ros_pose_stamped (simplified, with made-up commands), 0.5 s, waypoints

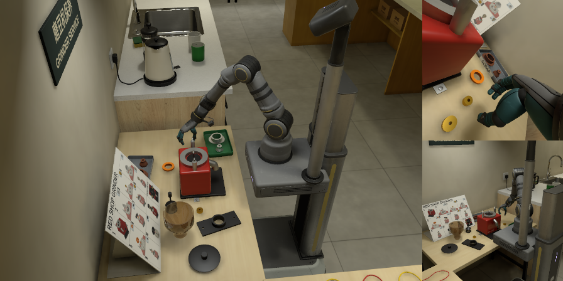R 435 -187 100, 1 0 -100, 97 23 0, 40, tips 13 13 104, 20 66 106, 6 65 106. Base. Camera 433 1270 1252, -6 -78 -62, -100 8 -1
pose: {position: {x: 0.4349, y: -0.1868, z: 0.1003}, orientation: {x: 0.622, y: 0.783, z: 0.000, w: 0.003}}
gripper: {position: 0.0396}
thumb: {thumb_x: 0.0128, thumb_y: 0.0133, thumb_z: 0.1045}
index: {index_x: 0.0204, index_y: 0.0656, index_z: 0.1057}
middle: {middle_x: 0.0058, middle_y: 0.0654, middle_z: 0.1058}
base: {forward: 0.0000, left: 0.0000, turn_left: 0.000}

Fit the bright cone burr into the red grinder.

pose: {position: {x: 0.2790, y: -0.2159, z: 0.0805}, orientation: {x: 0.608, y: 0.794, z: -0.003, w: -0.001}}
gripper: {position: 0.0399}
thumb: {thumb_x: 0.0129, thumb_y: 0.0130, thumb_z: 0.1045}
index: {index_x: 0.0204, index_y: 0.0649, index_z: 0.1057}
middle: {middle_x: 0.0057, middle_y: 0.0655, middle_z: 0.1058}
base: {forward: 0.0002, left: -0.0001, turn_left: 0.000}
